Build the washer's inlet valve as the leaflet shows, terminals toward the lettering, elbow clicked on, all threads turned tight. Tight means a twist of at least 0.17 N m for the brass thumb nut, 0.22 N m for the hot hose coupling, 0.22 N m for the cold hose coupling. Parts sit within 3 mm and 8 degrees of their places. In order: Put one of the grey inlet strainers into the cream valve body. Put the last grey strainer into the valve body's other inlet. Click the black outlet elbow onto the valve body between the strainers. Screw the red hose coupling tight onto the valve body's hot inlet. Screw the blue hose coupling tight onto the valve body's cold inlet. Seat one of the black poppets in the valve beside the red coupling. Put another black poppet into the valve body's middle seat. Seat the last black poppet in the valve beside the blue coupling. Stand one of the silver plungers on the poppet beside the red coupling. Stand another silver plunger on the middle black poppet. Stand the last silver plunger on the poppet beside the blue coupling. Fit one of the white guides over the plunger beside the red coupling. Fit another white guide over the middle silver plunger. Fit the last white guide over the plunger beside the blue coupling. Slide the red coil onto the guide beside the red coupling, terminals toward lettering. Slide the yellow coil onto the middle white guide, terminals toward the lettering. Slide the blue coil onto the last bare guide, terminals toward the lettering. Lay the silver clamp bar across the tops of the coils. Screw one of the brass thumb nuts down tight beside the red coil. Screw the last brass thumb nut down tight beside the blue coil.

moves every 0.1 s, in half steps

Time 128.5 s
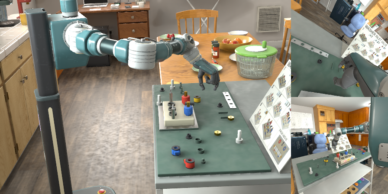C521 R563648664500600500598500481021t515523625i515573625m507543574r490540566l478539559e492590599

R556552561501470497500t500501500i500498500m499500500r500500501l501500500
R549558554502474499500t500503500i500496500r500500501e534520547
R542560544501478497500t500504500i500496500r501500500e528520543
R528550530501484497500t501518495i502482495m500500497r500500497l500501498
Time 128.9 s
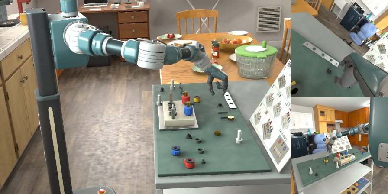C521 R575660676500600501600500500015t515526624i516569625m506543574r490540566l479539559e500594610

R512534515t500501500i500499500m501500500r500500499l500500501
R501516504t500495501r500500501l500500501
R496506501m500500502
R496502501
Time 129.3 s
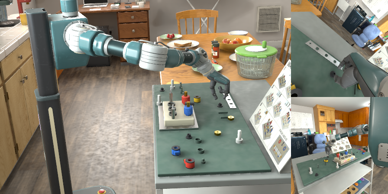C521 R576665677500600501600500503013t515527624i516567625m507543574r490540566l479539560e501596612

hold
hold
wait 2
R498506501
R498514501
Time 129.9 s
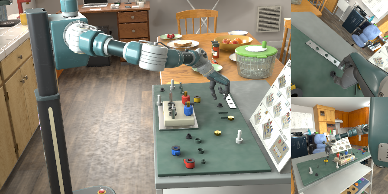C521 R576665677500600501600499503015t515526624i516567625m506543574r490540566l479539560e501596612

R498518501
R498518501
R498518501
R498516501498500501500
